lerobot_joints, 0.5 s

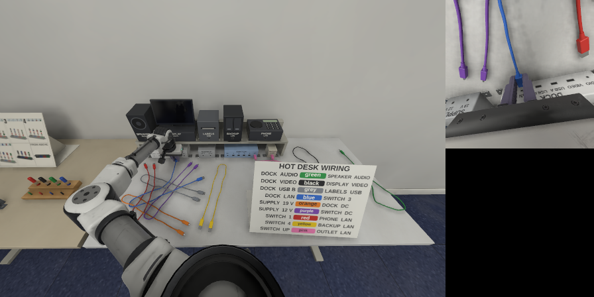R joints -65 85 98 77 -84 -68 -14, 833 265 36, 24 0 -97, 0 100 0, 13. Torso joints 663. Base. Head 0 43. Camera 253 0 660, 73 0 -68, 0 -100 0
{"j1.pos": -64.9, "j2.pos": 85.2, "j3.pos": 97.8, "j4.pos": 77.1, "j5.pos": -83.9, "j6.pos": -67.6, "j7.pos": -13.5, "grip.pos": 12, "t1.pos": 663.2, "forward.pos": 0.0, "left.pos": 0.0, "turn_left.pos": 0.0, "pan.pos": -0.1, "tilt.pos": 43.0}

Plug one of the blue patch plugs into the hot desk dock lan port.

{"j1.pos": -63.7, "j2.pos": 84.6, "j3.pos": 98.1, "j4.pos": 75.3, "j5.pos": -83.3, "j6.pos": -67.3, "j7.pos": -13.4, "grip.pos": 0, "t1.pos": 663.4, "forward.pos": 0.0, "left.pos": 0.0, "turn_left.pos": 0.0, "pan.pos": -0.1, "tilt.pos": 43.0}
